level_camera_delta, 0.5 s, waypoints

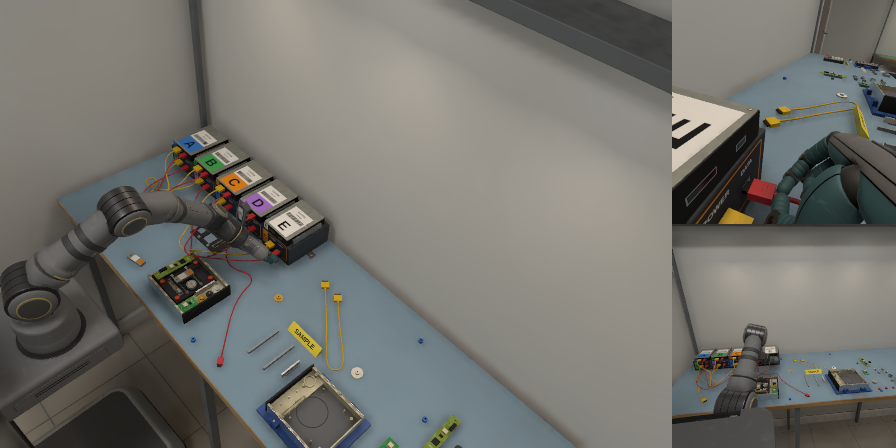R -62 1171 990, 44 81 39, 66 0 -75, 0, tips 14 33 90, 16 45 91, 5 38 52. Base. Camera 1203, 7 72 70, 99 -10 0

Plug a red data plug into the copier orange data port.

R505500494500511500500t502506496i501492496m500500501 B500500500
